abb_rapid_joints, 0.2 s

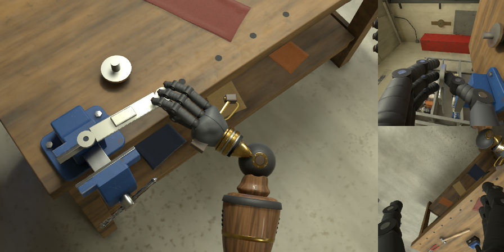R joints 113 -20 4 9 -115 -68, 667 7 441, 0 0 -100, 0 100 0, 126, tips 0 -75 145, 23 74 147, 0 74 147, -23 74 147. L joints 18 -3 89 -95 -63 73, 643 422 169, 42 89 15, 3 15 -99, 5, tips 0 13 143, 23 -11 147, 0 -10 147, -23 -9 147. Torso joints 764. Camera 209 341 1020, 41 2 -91, 13 -99 3
T_ROB_R: MoveAbsJ [113.1,-20.3,3.7,8.7,-115.3,-67.5], vmax, fine, tool0;
T_ROB_R: g_MoveTo 126.1;
T_ROB_R: Set_thumb [0.0,-75.3,145.1];
T_ROB_R: Set_index [23.0,73.6,146.7];
T_ROB_R: Set_middle [0.0,73.6,146.7];
T_ROB_R: Set_ring [-23.0,73.6,146.7];
T_ROB_L: MoveAbsJ [17.6,-3.4,89.5,-94.6,-63.3,72.9], vmax, fine, tool0;
T_ROB_L: g_MoveTo 5.2;
T_ROB_L: Set_thumb [0.0,12.6,143.3];
T_ROB_L: Set_index [23.0,-11.3,147.4];
T_ROB_L: Set_middle [0.0,-10.4,147.0];
T_ROB_L: Set_ring [-23.0,-9.3,146.8];
Set_torso [763.7];

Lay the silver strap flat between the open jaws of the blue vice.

T_ROB_R: MoveAbsJ [113.4,-20.3,3.2,8.7,-115.1,-67.6], vmax, fine, tool0;
T_ROB_L: MoveAbsJ [14.9,-0.3,91.5,-94.8,-67.4,73.6], vmax, fine, tool0;
T_ROB_L: g_MoveTo 0.0;
T_ROB_L: Set_thumb [0.0,-14.5,127.7];
T_ROB_L: Set_index [23.0,11.0,136.0];
T_ROB_L: Set_middle [0.0,9.1,137.6];
T_ROB_L: Set_ring [-23.0,9.1,137.6];
